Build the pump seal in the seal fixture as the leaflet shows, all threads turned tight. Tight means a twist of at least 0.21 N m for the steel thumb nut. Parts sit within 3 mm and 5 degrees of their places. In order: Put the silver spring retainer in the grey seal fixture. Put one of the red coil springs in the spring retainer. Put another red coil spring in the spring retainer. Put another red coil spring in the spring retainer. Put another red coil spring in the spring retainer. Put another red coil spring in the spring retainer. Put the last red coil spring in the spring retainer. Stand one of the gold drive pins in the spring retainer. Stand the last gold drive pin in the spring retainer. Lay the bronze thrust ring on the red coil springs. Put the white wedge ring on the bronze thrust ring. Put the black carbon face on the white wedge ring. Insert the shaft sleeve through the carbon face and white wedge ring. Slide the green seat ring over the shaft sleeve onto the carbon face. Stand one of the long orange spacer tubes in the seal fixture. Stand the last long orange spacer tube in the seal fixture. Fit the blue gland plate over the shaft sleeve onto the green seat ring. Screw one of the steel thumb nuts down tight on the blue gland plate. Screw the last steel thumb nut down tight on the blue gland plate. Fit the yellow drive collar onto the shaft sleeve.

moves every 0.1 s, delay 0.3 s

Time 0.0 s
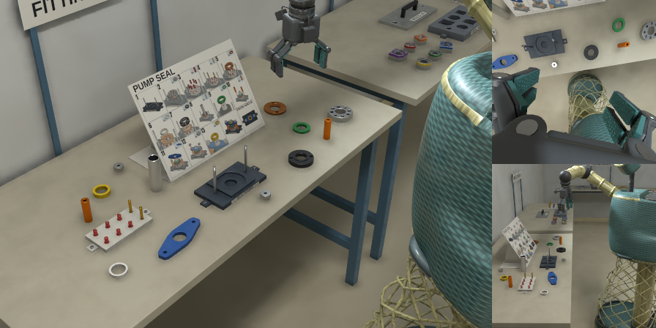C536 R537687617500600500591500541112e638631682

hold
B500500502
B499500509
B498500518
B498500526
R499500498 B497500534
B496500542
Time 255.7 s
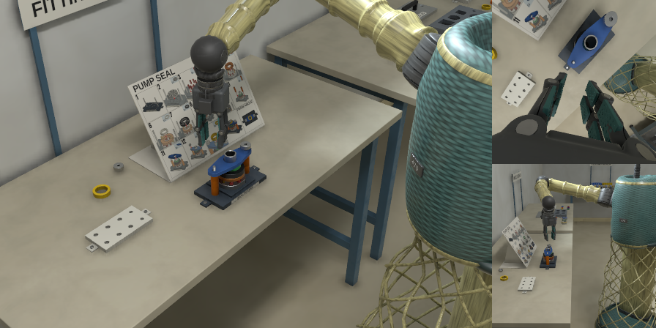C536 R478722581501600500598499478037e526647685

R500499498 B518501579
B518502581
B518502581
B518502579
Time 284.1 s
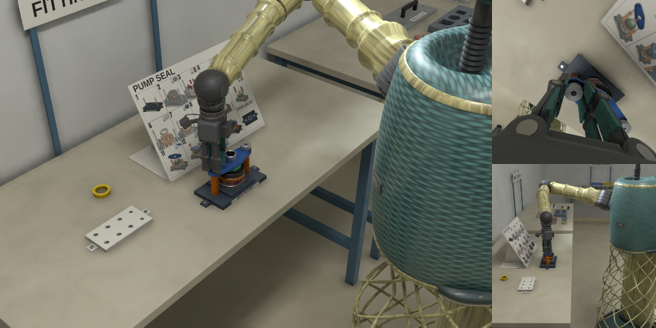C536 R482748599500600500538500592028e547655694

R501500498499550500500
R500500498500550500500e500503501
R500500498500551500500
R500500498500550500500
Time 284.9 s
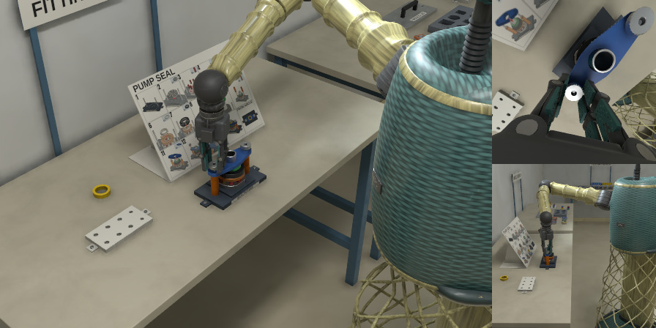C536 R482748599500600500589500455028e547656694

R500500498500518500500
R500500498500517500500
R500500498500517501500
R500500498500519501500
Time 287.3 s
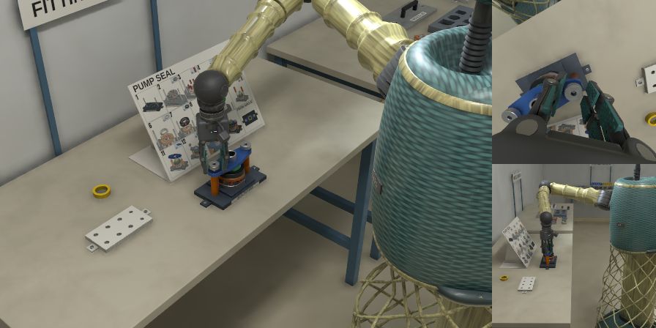C536 R482748598500600500405500470038e547657694

R501500499499450500500e502503501
R501500499500450500500
R500500500500450500500
R500499499500450500500
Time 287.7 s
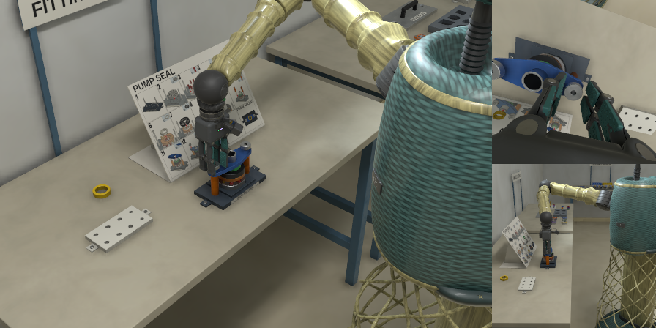C536 R482748598500600500451500413038e547657694

R500499499500450500500
R500500500500450500500
R500500500500450500500e501503501
R500500500500450500500
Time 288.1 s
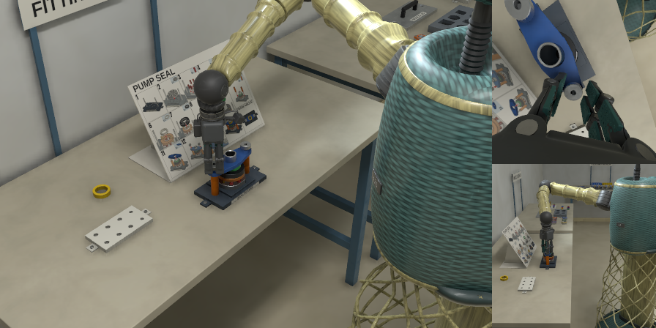C536 R482748598500600500525500403038e547656694

R501500499500450500500
R500499499500450500500
R500499499500450500500
R500499499500449500500
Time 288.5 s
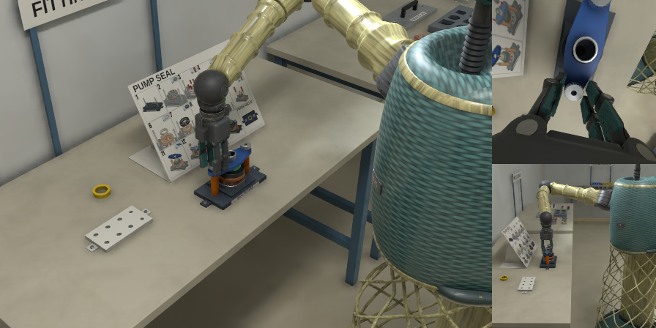C536 R482748598500600500586500448038e547656694

R500500500500450500500
R500500500500451500500e500502500
R501500499500450500500
R501500499500450500500
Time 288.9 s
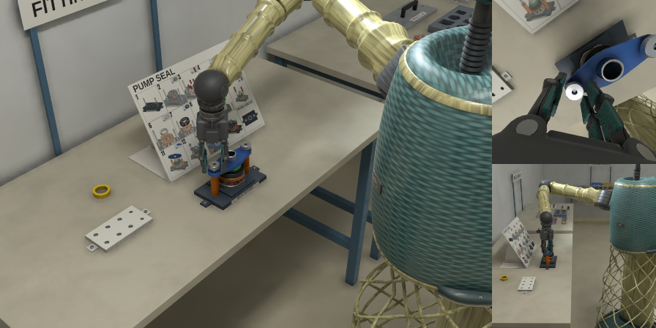C536 R482748598500600500598500522038e547655694

R500499500501450500500
R500499500501450500500
R500500499500450500500
R500500499500450500500e501502501
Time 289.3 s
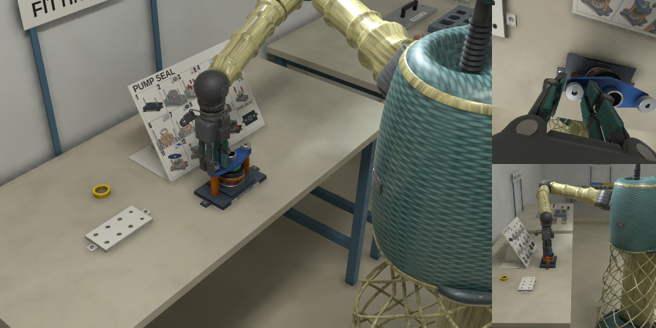C536 R482748598500600500555500583038e546655694

R500499500500450500500
R501500500500453500500
R501500499500471500500
hold
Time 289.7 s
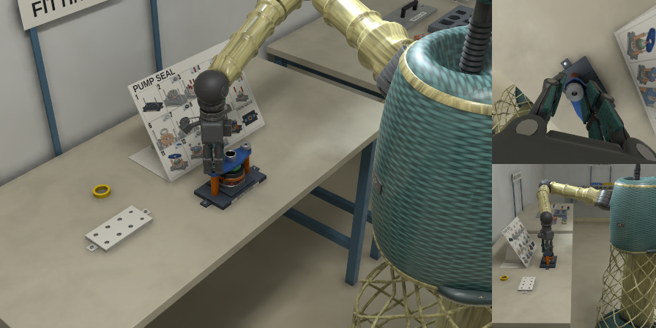C536 R482748598500600500482500598038e547656694

R500499499
R500499500500500500500
hold
R500500499
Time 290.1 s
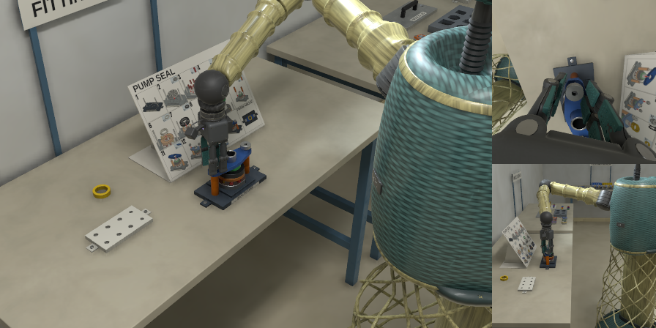C536 R482748598500600500457500590038e547655694

R500500499500501500487
R500500499500504500500
R500499499500510500500
R501499499500526500500
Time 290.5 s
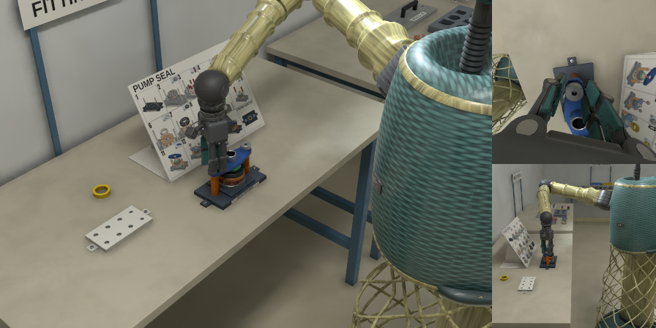C536 R482748598500600500457500590037e547655694

R501499499500541500500
R501499499500548500496
R501499499500550500500e499503499
R501499498500549500500
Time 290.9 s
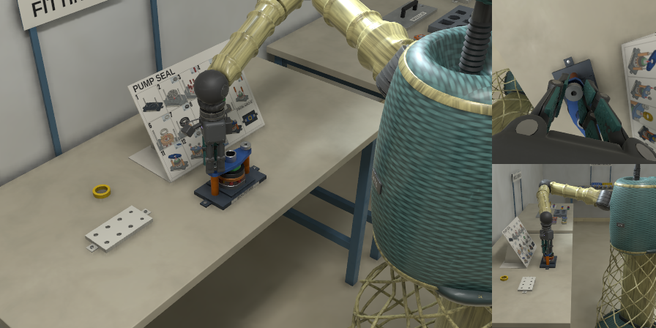C536 R482748599500600500493500600028e547655694

R501499498500549500500
R501499498500549500500
R501499498500550500500
R500499498500549500500
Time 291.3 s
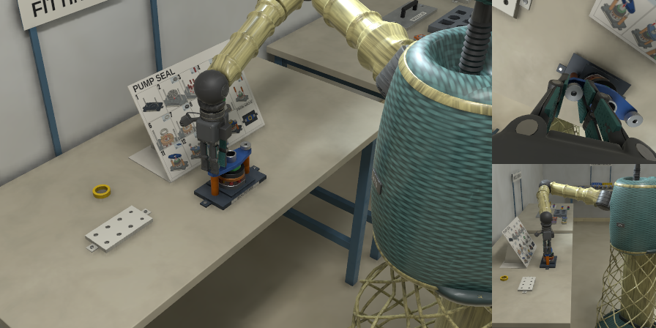C536 R482748599500600500563500577028e546656694

R500499498499549500500e501504501
R500499498499550500500
R500499498500547500500
R500499498500535500500
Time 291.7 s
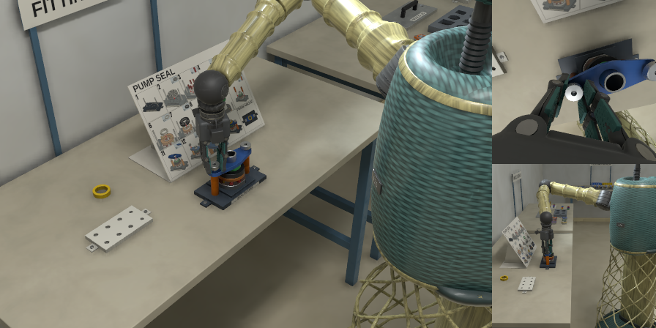C536 R482748599500600500599500513028e546656694

R500499498499523500500
R500499498499517501500
R500499498500517500500
R500499498500517500500
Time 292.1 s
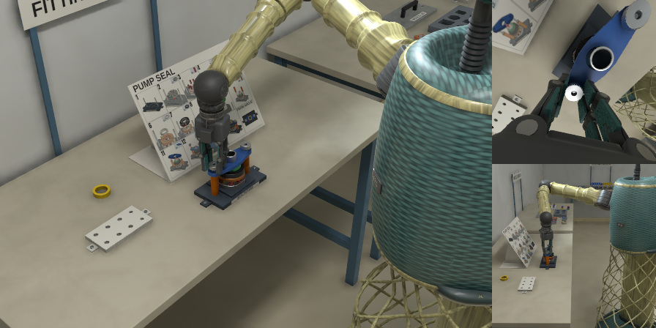C536 R482748599501600500592499460028e546656694

R500499498500518500500
R500499498499530501500
R500500498500542501500
R500500498500548500500e501504502
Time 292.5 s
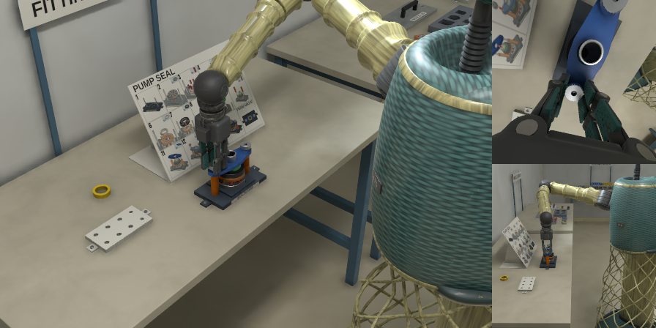C536 R482748599501600500578500437028e546656694

R500500498500547500500
R500499498500536500500
R500499498500523500500
R500499498500517501500
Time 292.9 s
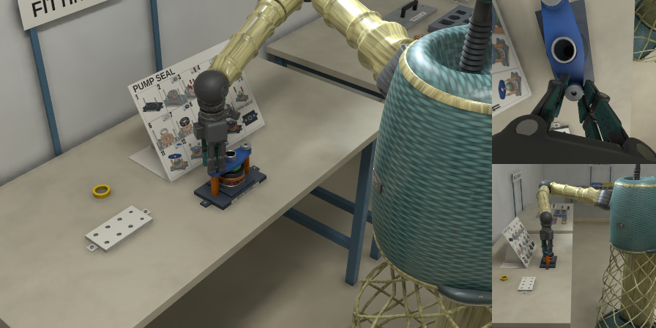C536 R482748599501600500521500402028e547657694

R500499499500516501500
R500499499500516500500
R500499499500515500500
R500499499500509500500
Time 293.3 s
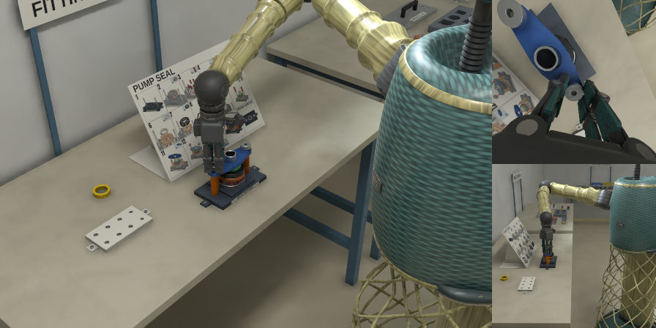C536 R482748599500600500493500400028e547657694

hold
hold
R500499499500496500510
R500499499500490500500
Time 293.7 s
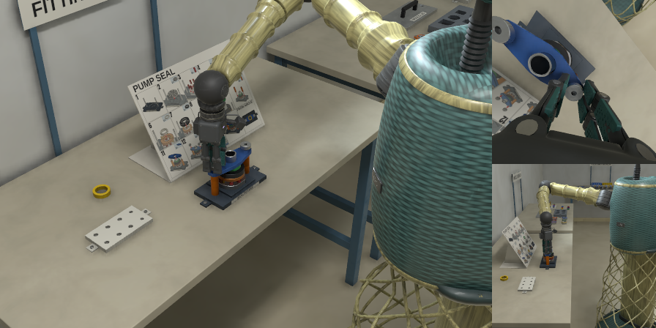C536 R482748599500600500476500403028e547657694

R500499499500474500500
R500500499500459500500
R500500499500452500500
R500500499500451500500e501502501
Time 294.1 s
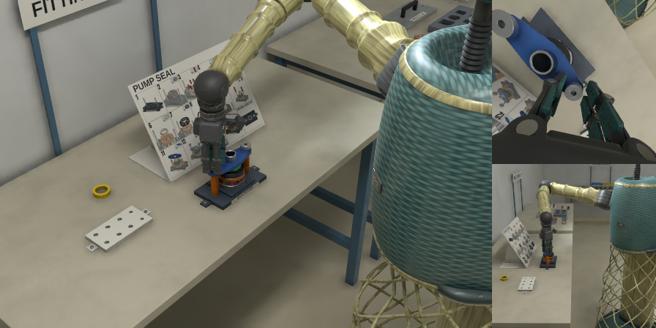C536 R482748598500600500496500400038e547657694

R500500500500451500500
R501500500500451500500
R500499499500451500500
R500499499500451500500
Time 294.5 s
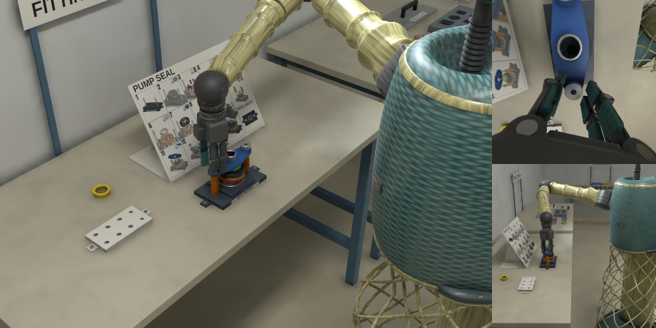C536 R482748598500600500557500418038e546657694

R500500499500451500500
R501500500500451500500
R500499500500451500500e500501500
R500499499501451500500
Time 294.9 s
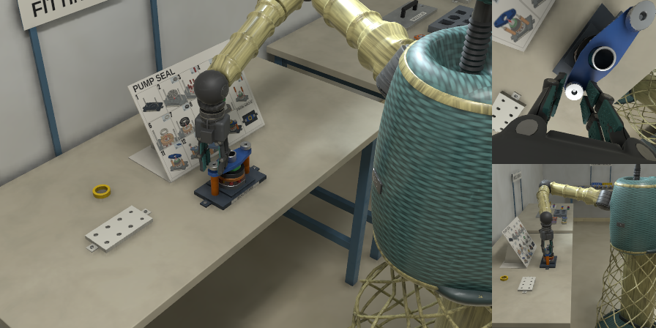C536 R482748598500600500599500489038e546656694

R500500499501451500500
R500500499500451500500
R500499500500450500500e502502501
R501499500500451500500
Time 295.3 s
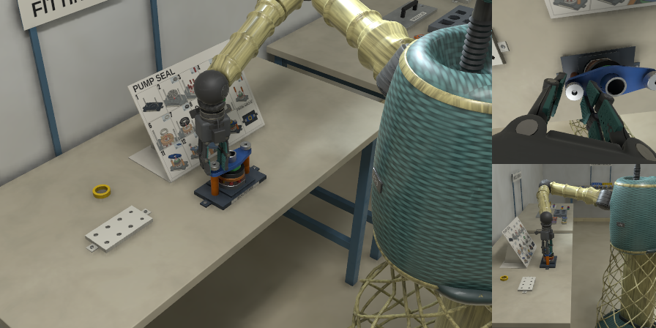C536 R482748598500600500586500551038e546656694

R501500500500451500500
R500500499500451500500
R500500499501451500500
R500500499501454500500
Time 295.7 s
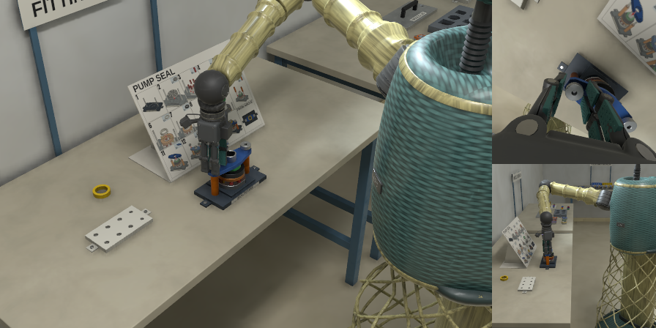C536 R482748598500600500527500596038e547656694

R500499499500471500500
hold
R501500500500499500500
hold
